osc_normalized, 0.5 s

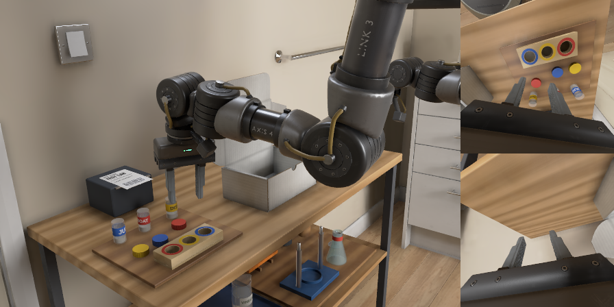R 512 -260 938, 71 0 -71, 0 100 0, 49. L 464 347 907, 12 -2 -99, 30 95 2, 46. Base. Camera -248 773 1265, 75 -58 -32, -62 -79 -4

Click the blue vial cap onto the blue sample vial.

[0.000, 0.000, 0.000, 0.000, 0.000, 0.000, 0.11, 0.097, 0.280, -0.310, 0.042, 0.148, -0.366, 0.16, 0.000, 0.000, 0.000]
